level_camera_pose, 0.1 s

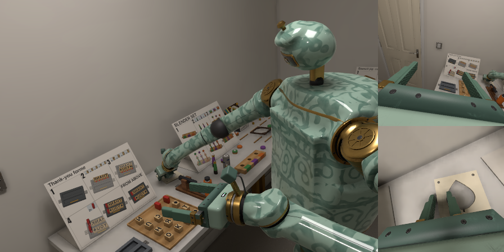R -244 821 1393, -38 78 51, 80 0 59, 28. L -67 403 578, -88 7 47, 48 11 87, 110. Base. Camera 837, -5 37 93, 99 12 0
R439705598462578551580500559028 L483601395412507547548511587110 B500500500

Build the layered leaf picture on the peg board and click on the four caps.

R439705598462578551580500559025
